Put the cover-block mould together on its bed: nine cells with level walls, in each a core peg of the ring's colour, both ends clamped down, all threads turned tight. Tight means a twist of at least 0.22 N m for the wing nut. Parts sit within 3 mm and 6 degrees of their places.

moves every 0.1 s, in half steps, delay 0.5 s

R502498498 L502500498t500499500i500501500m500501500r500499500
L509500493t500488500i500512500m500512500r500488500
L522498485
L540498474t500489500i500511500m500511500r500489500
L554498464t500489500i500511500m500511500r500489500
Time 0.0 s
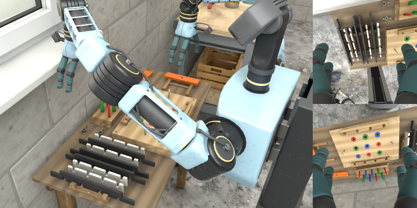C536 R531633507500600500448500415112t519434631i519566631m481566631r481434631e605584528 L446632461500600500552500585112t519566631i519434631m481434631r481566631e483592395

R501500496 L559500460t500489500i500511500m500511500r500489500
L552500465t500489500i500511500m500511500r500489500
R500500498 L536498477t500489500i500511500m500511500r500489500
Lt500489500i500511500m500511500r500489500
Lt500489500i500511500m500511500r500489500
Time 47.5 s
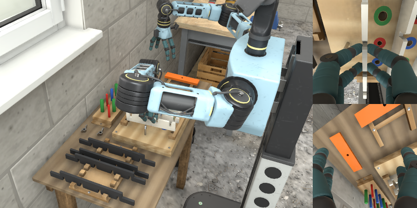C536 R515675595500600500563500422112t519434631i519566631m481566631r481434631e591628602 L503696492505600498537500593002t518509631i519491631m481491631r481509630e492618420

L500508498503500507500
L501510496503500509500e501492504
L503512496503500509500
L502512498
L503514496
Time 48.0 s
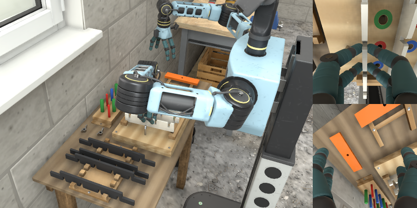C536 R515675595500600500563500422112t519434631i519566631m481566631r481434631e591628602 L501697493505600498537500593002t518509631i519491631m481491631r481509630e492619421

L502512498t500487494i500524486
hold
L502502498
hold
hold
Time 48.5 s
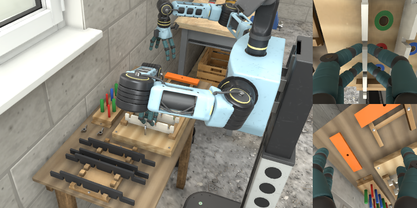C536 R515675595500600500563500422112t519434631i519566631m481566631r481434631e590628602 L502700492500600500537500593002t518509631i519491631m481491631r481509630e492618421

Lt500493497i500513494m500511495r500490495
Lt500501500i500500501m500500501r500501500
Lt500502500i500498500m500498500r500502500
Lt500504500i500496500m500496500r500504500
hold
Lr500502500
Li500498500r500500501
Lt500501500m500499500r500500501
Lm500499500
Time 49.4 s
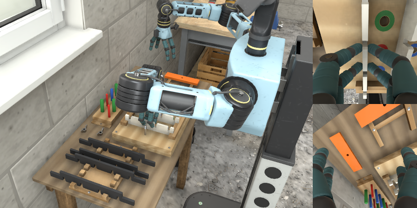C536 R515675595500600500563500422112t519434631i519566631m481566631r481434631e591628602 L502701492500600500537500593007t518512631i519488632m481489631r481512630e492618422

L501498496m500499500r500501500
L501488496m500499500
L500470498
L493452491
L481440477
L458446455
L435464433
L420484417
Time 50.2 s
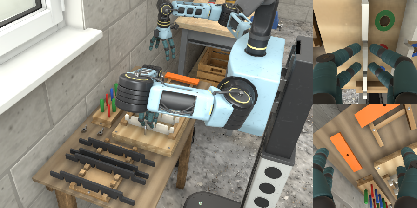C536 R515675595500600500563500422112t519434631i519566631m481566631r481434631e591628602 L502700492500600500537500593013t518515631i519486632m481486631r481514631e492618421

L413496410
L409500407
L409500407e523510431
L418512415e521510444
L436534431
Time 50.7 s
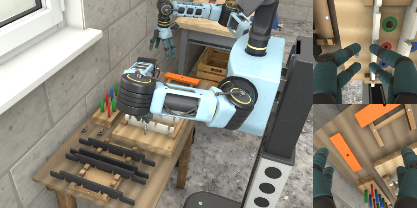C536 R515675595500600500563500422112t519434631i519566631m481566631r481434631e591628602 L494690485500600500537500593013t518515631i519486632m481486631r481515631e494615409

L459550453
L478554474
L492542489
L501524496500498500500
hold
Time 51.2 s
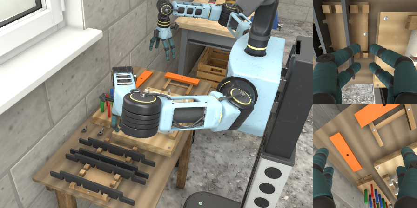C536 R515675595500600500563500422112t519434631i519566631m481566631r481434631e591628602 L476691466500600501537499593013t518515631i519486632m481486631r481515631e498618394

hold
L502500500500500500500
hold
hold
hold
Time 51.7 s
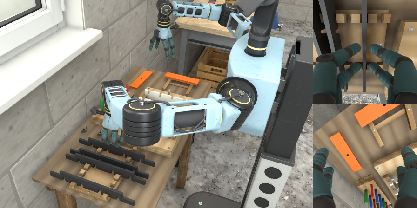C536 R514675595500600500563500422112t519434631i519566631m481566631r481434631e591628602 L471700462500600500536500593013t518515631i519486632m481486631r481515631e498621394

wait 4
L502512498
L503526496
L501536496
L501536496
L500526498500500502500
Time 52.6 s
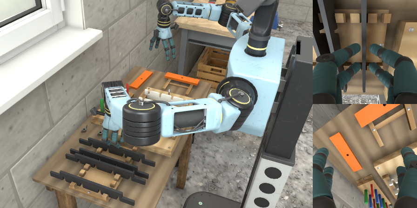C536 R515675595500600500563500422112t519434631i519566631m481566631r481434631e591628602 L471700462500600500536500593013t518515631i519486632m481486631r481515631e498621394

L502514498
hold
hold
hold
Lt500496500i500506499m500504500r500495500
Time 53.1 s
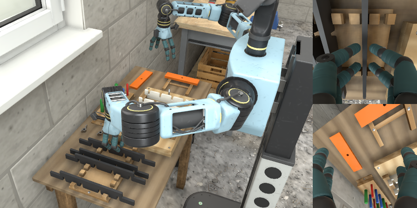C536 R514675595500600500563500422112t519434631i519566631m481566631r481434631e591628602 L471706462500600500536500593013t518515631i519486632m481486631r481515631e497624395

hold
Lt500496500m500504500r500495500
Lt500495500m500504500r500495500
Lt500501500i500500499m500505500r500500499
Lt500496498i500509497m500508497r500492497
Lt500491495i500517492m500516492r500484492
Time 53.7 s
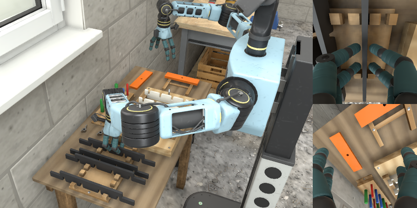C536 R515675595500600500563500422112t519434631i519566631m481566631r481434631e591628602 L471707462500600500536500593009t518513631i519488631m481487631r481513631e497624395

Lt500485493i500523488m500521488r500477488
Li500521489
Lm500519489
hold
hold
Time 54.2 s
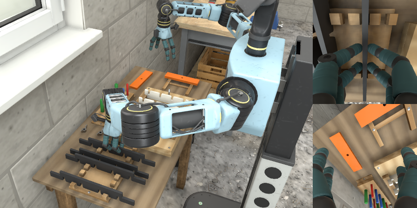C536 R515675595500600500563500422112t519434631i519566631m481566631r481434631e591628602 L471707462500600500536500593004t518511631i519490631m481490631r481511631e497624395

L502480498
L502458498
L502428498
L502410500500496500500
L503398507500480500500e509462495
L507404517500462500500e502460510
L518430551500442498500e490464537
L529462585500430498500e477470569
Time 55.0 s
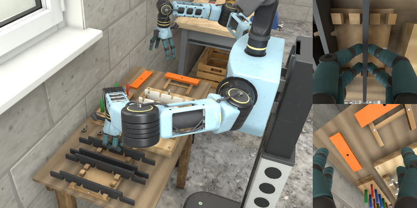C536 R514675595500600500563500422112t519434631i519566631m481566631r481434631e591628602 L471703462500600500536500593002t518510630i519491630m481491630r481509631e498622394

L538486609500424498500
L542494620500422500500
L544498622500422500500
L544498622502420500500
L544498622502420500500
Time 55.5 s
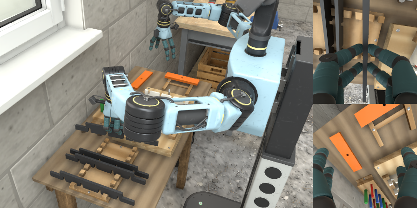C536 R515675595500600500563500422112t519434631i519566631m481566631r481434631e591628602 L473685467500600500514500599002t518510630i519491630m481491630r481509631e498615397

L542498622502420500500
L542498622502420500500e510496621
L542500622502422500500e520496620
L540504611502424500500
L536510597502432500500
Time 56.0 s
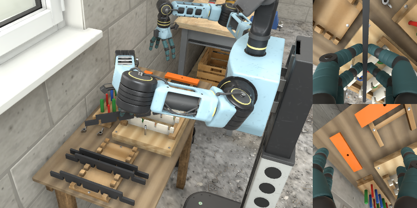C536 R515675595500600500563500422112t519434631i519566631m481566631r481434631e591628602 L481684492500600499458501591002t518510630i519491630m481491630r481509631e493612421

L523520564502448500500
L511528532502466502500
L503524509502482502500
L502514498502492500500
hold
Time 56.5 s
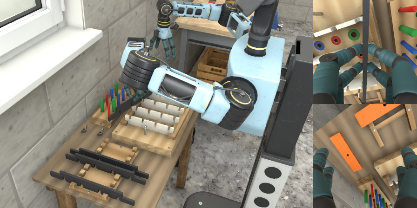C536 R515675595500600500563500422112t519434631i519566631m481566631r481434631e591628602 L490685517501600499416501554002t518509630i519491630m481491630r481509631e497611445

hold
hold
L500500498
L501504496
L499508496500498502500
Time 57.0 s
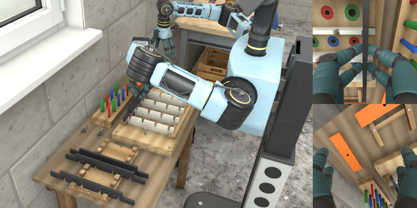C536 R514675595500600500563500422112t519434631i519566631m481566631r481434631e591628602 L492689524500600500407500536002t518509630i519491630m481491630r481509631e498614450

L501510496
L501512496
L503512496
L503512496
L501512496
L500512498
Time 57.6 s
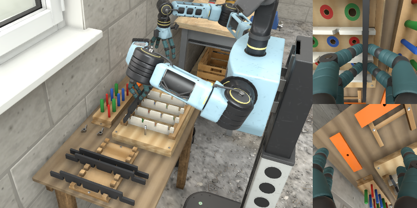C536 R515675595500600500563500422112t519434631i519566631m481566631r481434631e591628602 L491690523500600500407500536002t518509630i519491630m481491630r481509631e498614450

L500512498
L502512498
L501512496
L501512496
L501512496
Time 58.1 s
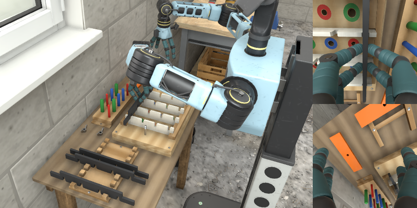C536 R515675595500600500563500422112t519434631i519566631m481566631r481434631e591628602 L491693523500600500406500535002t518509630i519491630m481491630r481509631e498615450

L502512498
L502512498
L502514498
L500514498
L500514498
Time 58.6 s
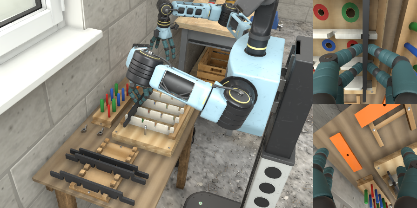C536 R515675595500600500563500422112t519434631i519566631m481566631r481434631e591628602 L491696523500600500406500535002t518509630i519491630m481491630r481509631e497617451

L500512498
L500512498
hold
L503504496
hold
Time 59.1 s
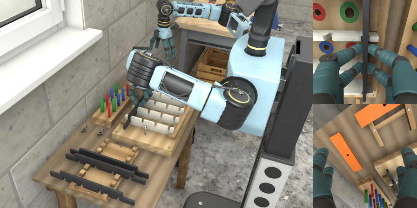C536 R515675595500600500563500422112t519434631i519566631m481566631r481434631e591628602 L491699523500600500406500535002t518509630i519491630m481491630r481509631e497619451

hold
hold
L500498498
hold
hold
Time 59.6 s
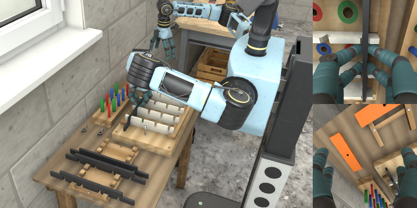C536 R515675595500600500563500422112t519434631i519566631m481566631r481434631e591628602 L491701523500600500406500535002t518509630i519491630m481491630r481509631e497619451

hold
Lt500491496i500515493m500515493r500485493
L503500496t500497499i500504498m500504498r500495498
L503502496t500501500i500499500m500499500r500501500
Lt500503500i500497500m500497500r500503500
Lt500503500r500503500
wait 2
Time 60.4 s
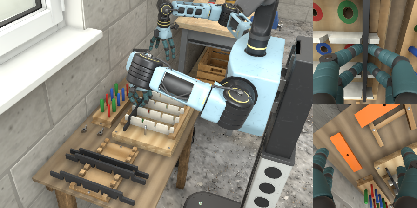C536 R515675595500600500563500422112t519434631i519566631m481566631r481434631e591628602 L491701523500600500406500535003t518510630i519491631m481490631r481509631e497619451

Li500498500m500499500r500501500
Lt500501500m500498500r500502500
L500498498
L500494498i500499500
L500476498
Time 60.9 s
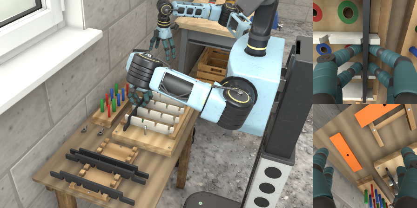C536 R515675595500600500563500422112t519434631i519566631m481566631r481434631e591628602 L492701523500600500406500535010t518513630i519487631m481487631r481513631e497619451

L499456492500496500500i500499500
L494442473500478500500
L485442449500456500500
L474458417500442500500
L464478391500436500500
L460492375500434498500
L459498368500432498500
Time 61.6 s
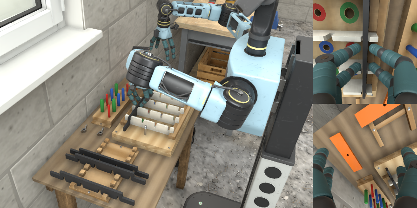C536 R515675595500600500563500422112t519434631i519566631m481566631r481434631e591628602 L491696522500600500405500532012t518514630i519486631m481486631r481515631e497616449

L459500368500432498500
L459500368498432500500e506484394
L459502368498432500500e514486395
L457502368498432500500e517506391
L457502368500432500500e519524390
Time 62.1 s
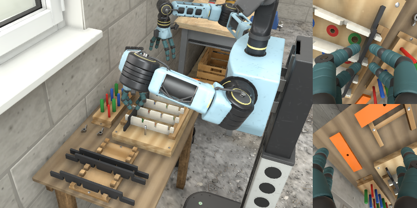C536 R515675595500600500563500422112t519434631i519566631m481566631r481434631e591628602 L484690501500600501401500488013t518514630i519485631m481486631r481515631e494609429

L457500368500432498500e526536385
L457500368500432500500e530542393
L459506372498432500500e535546402
L466526392498432500500e530550424
L474544417498438500500e519540452
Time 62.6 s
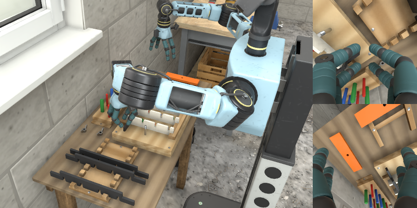C536 R515675595500600500563500422112t519434631i519566631m481566631r481434631e591628602 L475690475499600501418500442013t518514630i519485631m481486631r481515631e497609405

L485554451498456500500
L493550477498476500500
L499534492
hold
hold
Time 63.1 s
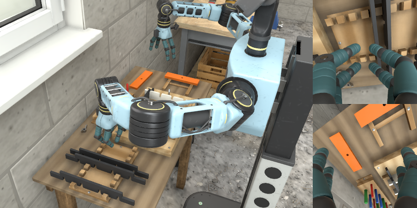C536 R515675595500600500563500422112t519434631i519566631m481566631r481434631e591628602 L467693451500600501454501411013t518514630i519485631m481486631r481515631e503618386

hold
L502502498
L503514496
L503526494
L501534494e496524501
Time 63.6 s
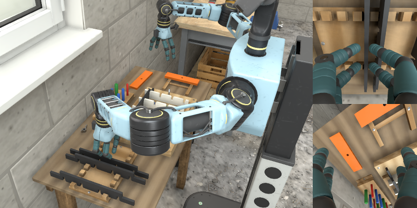C536 R515675595500600500563500422112t519434631i519566631m481566631r481434631e591628602 L466700448500600500464500407013t518514630i519485631m481486631r481515631e503620385

L501534496e496526501
L503524496
hold
L502504498
hold
hold
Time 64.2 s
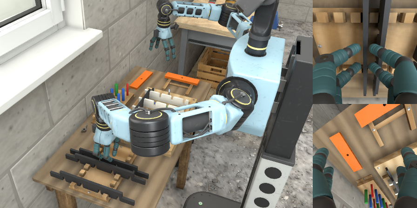C536 R515675595500600500563500422112t519434631i519566631m481566631r481434631e591628602 L466705447500600500464500407013t518514630i519485631m481486631r481515631e503623385

hold
Lt500501501
Lr500501501
hold
Lt500498500i500502500m500501500r500499500
Lt500495500i500504500m500504500r500495500
Lt500495500
Lt500495500i500504500m500504500r500495500
Li500502500m500501500r500495500
